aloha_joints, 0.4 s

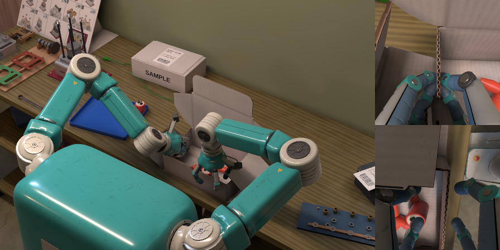R joints 102 42 -83 111 95 -80 -45, 406 -77 71, 8 -1 -100, -70 71 -6, 60, tips 0 -37 123, 37 0 123, 0 37 123, -36 0 123. L joints 102 42 -104 124 36 -77 -105, 504 105 45, 77 -2 -63, 44 -71 56, 1, tips 0 8 122, 6 0 123, 0 -7 122, -8 0 122. Torso joints 325. Base. Camera -624 -695 1296, 63 43 -64, 56 -83 -1
[1.789, 0.738, -1.818, 2.156, 0.622, -1.349, -1.839, 0.01, 0.000, 0.008, 0.122, 0.006, 0.000, 0.123, 0.000, -0.007, 0.122, -0.008, 0.000, 0.122, 1.775, 0.739, -1.452, 1.945, 1.664, -1.395, -0.784, 0.48, 0.000, -0.037, 0.123, 0.037, 0.000, 0.123, 0.000, 0.037, 0.123, -0.036, 0.000, 0.123, 0.325, 0.000, 0.000, 0.000]

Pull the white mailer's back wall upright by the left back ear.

[1.760, 0.725, -1.845, 2.153, 0.553, -1.364, -1.810, 0.00, 0.000, -0.019, 0.099, -0.034, 0.000, 0.080, 0.000, 0.031, 0.083, 0.029, 0.000, 0.084, 1.838, 0.765, -1.406, 1.922, 1.753, -1.448, -0.819, 0.48, 0.000, -0.036, 0.123, 0.037, 0.000, 0.123, 0.000, 0.038, 0.123, -0.036, 0.000, 0.123, 0.326, 0.000, 0.000, -0.001]
